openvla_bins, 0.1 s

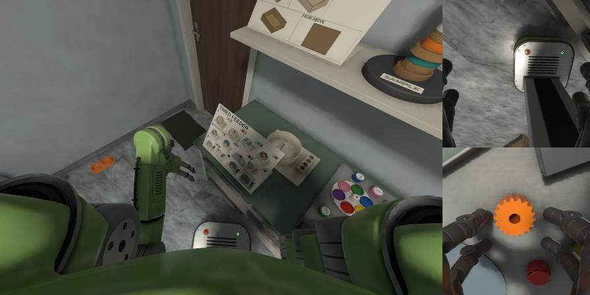R 543 460 636, 0 53 85, -29 -81 50, 56, tips 18 -36 147, 18 36 147, -18 36 147, -18 -36 147. L -195 115 633, 0 53 85, 100 5 -3, 126, tips 18 74 147, 18 -74 147, -18 -74 147, -18 74 147. Base. Camera 808, 0 -53 -85

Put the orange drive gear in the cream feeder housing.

128 129 128 128 128 128 113 128 128 128 128 128 128 128 128 128 128 128 128 128 128 128 128 128 128 255 128 128 128 128 128 128 128 128 128 128 128 128 128 128 128
